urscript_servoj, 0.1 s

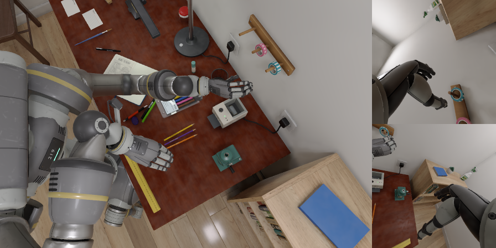R joints 128 12 -84 114 -94 97 -78, 423 85 501, 0 0 -100, 100 0 0, 81, tips 13 -10 103, 18 89 104, 3 90 105, -11 90 102, -24 88 86. L joints 15 30 10 117 -1 -31 -39, 613 410 385, 70 71 -10, -68 62 -39, 63, tips 12 -1 104, 18 -77 105, 3 -77 106, -10 -77 102, -23 -78 90. Torso joints 272. Camera 575 -8 1165, -13 28 -95, 96 29 -4
servoj([2.2296, 0.2020, -1.4705, 1.9870, -1.6414, 1.6856, -1.3669]) # right
rq_move(0) # right
set_thumb([0.013, -0.010, 0.103]) # right
set_index([0.018, 0.089, 0.104]) # right
set_middle([0.003, 0.090, 0.105]) # right
set_ring([-0.011, 0.090, 0.102]) # right
set_little([-0.024, 0.088, 0.086]) # right
servoj([0.2641, 0.5168, 0.1659, 2.0357, -0.0243, -0.5403, -0.6887]) # left
rq_move(55) # left
set_thumb([0.012, -0.001, 0.104]) # left
set_index([0.018, -0.077, 0.105]) # left
set_middle([0.003, -0.077, 0.106]) # left
set_ring([-0.010, -0.077, 0.102]) # left
set_little([-0.023, -0.078, 0.090]) # left
set_torso([0.272])

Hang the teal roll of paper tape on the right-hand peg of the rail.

halt
